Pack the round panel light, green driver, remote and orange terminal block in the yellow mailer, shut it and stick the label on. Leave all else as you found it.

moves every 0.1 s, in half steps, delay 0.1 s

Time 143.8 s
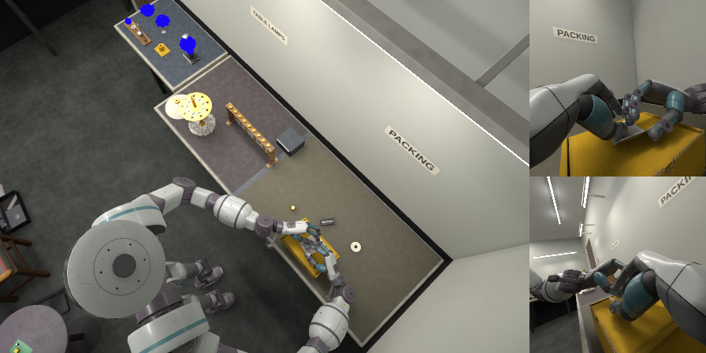C569 R549901307423537552525442578026t521531652i530577654m506578654e522852184 L555903322569564468428561466019t524463654i530424655m506423654e394889379

Rt501498501 Lt494509501
Rt501500501
Rt500504501 Lt494508500
R502502501t500506500 Lt494508500
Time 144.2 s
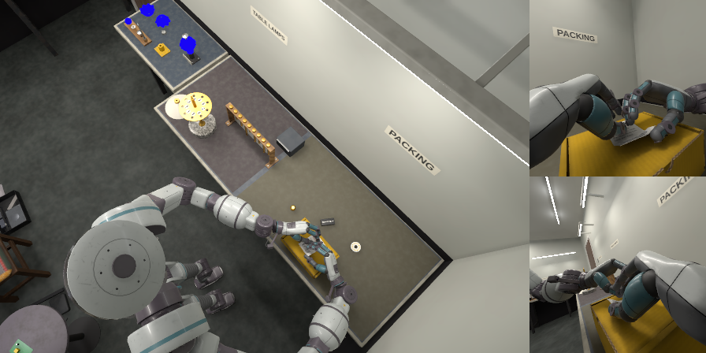C569 R549901307423537552525442578029t522529653i530578655m506578654e522851184 L555903321569564468428561466019t523463654i530424655m506423654e395889379

Rt500506500 Lt493507500
Rt500505500
Rt500504500 Lt493506500
hold
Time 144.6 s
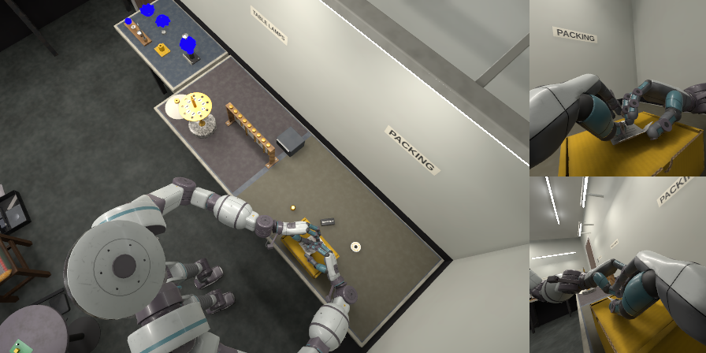C569 R550901307423537552525442578023t522535653i530578655m506578654e522851184 L555903321569564467428560466019t522463654i530424655m506423654e395889378

R501502503 Lt493505500
hold
R497502496497500501500 L500510504t493504501
R493502488493500505500
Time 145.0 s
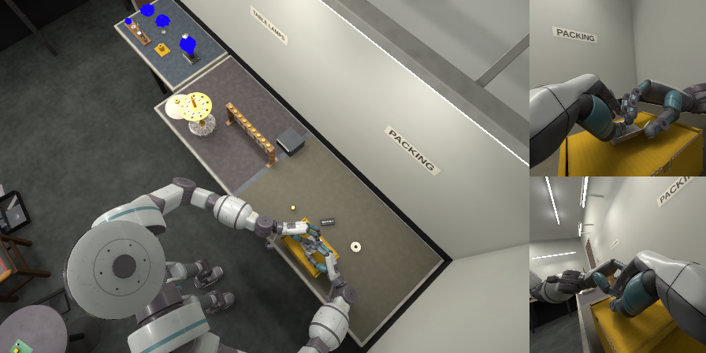C569 R550901307423537552525442578021t522537653i530578655m506578654e522851184 L555903321569564467428560466018t522462653i530424655m506423654e395889378

R487504480492500507500 Lt493504501
R486504478491500509500
R485500472 L503510504t493504500
R484494465 L503510504t494505500
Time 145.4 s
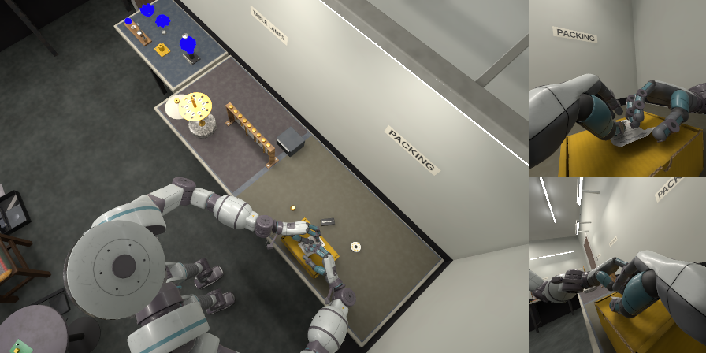C569 R547902303422537550527448581021t522537653i530578655m506578654e521850180 L555904321569564467428560466016t521460653i530424655m506423654e394889378

R482488455504500497500
R482480447508500493500
R480468437513502491500
R479454430517502488500 L501510503
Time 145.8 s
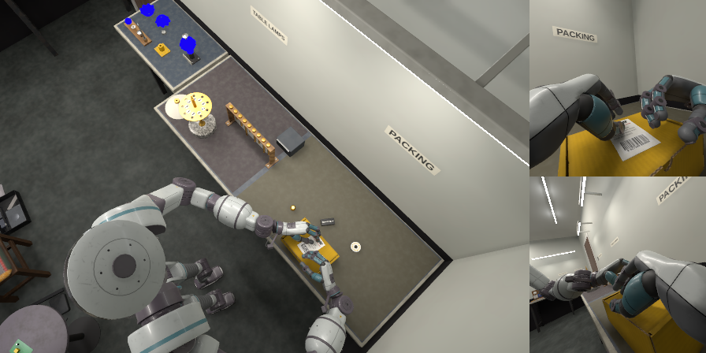C569 R543899294422537551526446580021t522537653i530578655m506578654e518846170 L555904321569564467428560466016t521459653i530424655m506423654e394889378

R475446423518502486500 Lt495506501
R476442422520502487500e472454424
R479448430519502489500
R484458441515502492500 Lt496507501
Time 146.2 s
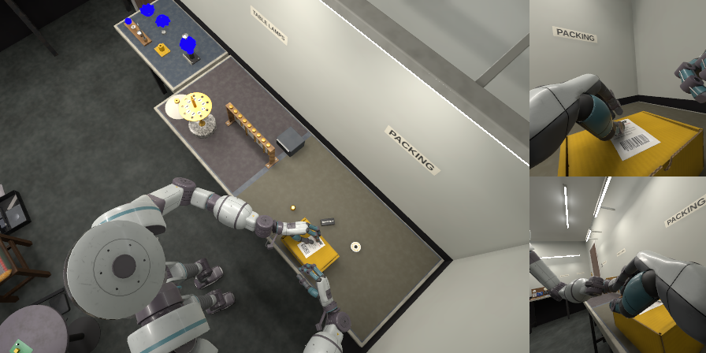C569 R538888279428538557522434572021t522537653i530578655m506578654e512838154 L555904321569564467428560466015t521459653i530424655m506423654e394889378

R490470462510500494500 Lt496507502
R497488483 L503510504t496507502
R499500497502498501500 Lt496507502
Lt496508501
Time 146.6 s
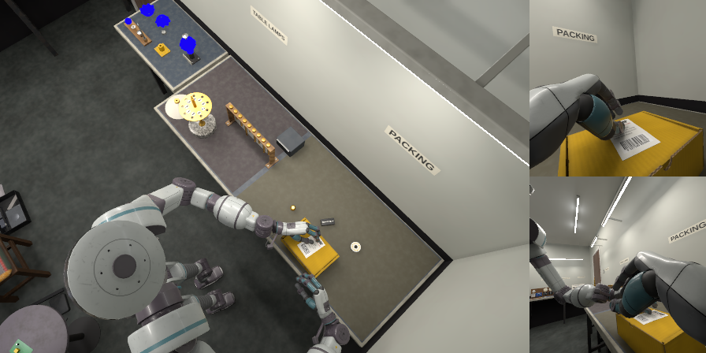C569 R535881270430538561519428566021t522537653i530578655m506578654e508833146 L555904321569564467428561466015t521459653i530424655m506423654e394889378

hold
L506510505t496509501
R502500501 L511510510
L515510514t496509501
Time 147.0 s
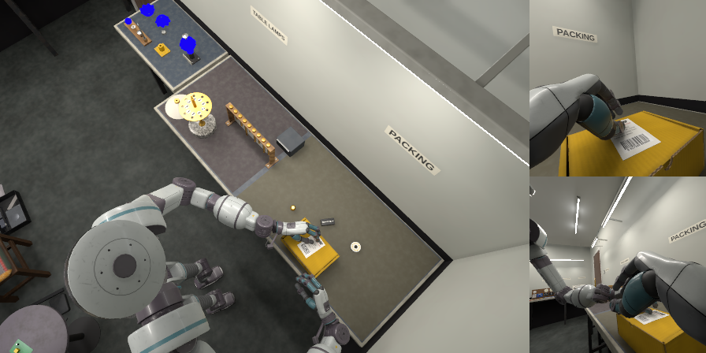C569 R535881270430537561519427566021t522537653i530578655m506578654e508833146 L555904322569564467428560466015t521459653i530424655m506423654e395889378

L519508516
L519508516
L519508516t494508501
L517510515t493507501
